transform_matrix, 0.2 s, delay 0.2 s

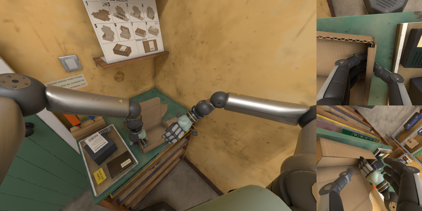R 440 -166 969, -1 77 -63, -82 35 44, 73, tips 0 -48 145, 23 42 147, 0 42 146, -23 43 147. L 490 -4 867, 7 2 -100, -29 96 0, 3, tips 0 10 144, 23 -10 145, 0 -10 146, -23 -11 146. Base. Head -16 41. Camera 136 -25 1465, 72 -21 -66, -28 -96 0
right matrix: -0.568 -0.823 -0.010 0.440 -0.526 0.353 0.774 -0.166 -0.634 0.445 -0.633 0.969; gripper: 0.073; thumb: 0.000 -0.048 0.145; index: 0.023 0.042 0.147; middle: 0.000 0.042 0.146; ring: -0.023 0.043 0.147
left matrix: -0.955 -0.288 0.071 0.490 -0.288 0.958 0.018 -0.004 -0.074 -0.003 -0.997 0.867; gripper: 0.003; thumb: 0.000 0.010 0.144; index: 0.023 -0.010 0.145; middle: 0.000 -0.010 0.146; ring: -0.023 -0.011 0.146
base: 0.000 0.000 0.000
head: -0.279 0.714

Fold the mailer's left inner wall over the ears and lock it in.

right matrix: -0.762 -0.648 -0.012 0.482 -0.498 0.573 0.651 -0.242 -0.414 0.502 -0.759 0.965; gripper: 0.056; thumb: 0.000 -0.034 0.144; index: 0.023 0.034 0.147; middle: 0.000 0.034 0.147; ring: -0.023 0.034 0.147
left matrix: -0.961 -0.265 0.072 0.501 -0.265 0.964 0.022 -0.008 -0.075 0.002 -0.997 0.866; gripper: 0.000; thumb: 0.000 -0.016 0.128; index: 0.023 0.004 0.139; middle: 0.000 0.005 0.139; ring: -0.023 0.003 0.139
